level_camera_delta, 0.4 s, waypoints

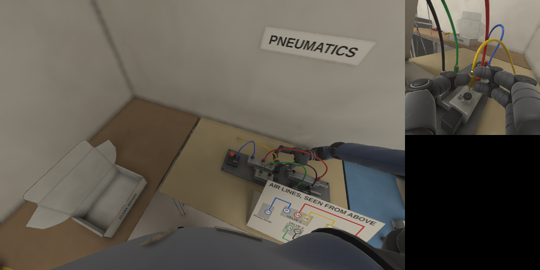R 410 805 431, -99 14 -7, -8 -13 99, 4, tips 0 -15 159, 15 11 160, -15 12 161. Base. Camera 922, 0 80 60, 100 1 0

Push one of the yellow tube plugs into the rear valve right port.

R502510499497500505496t500513492i500491495m500488494 B500500500
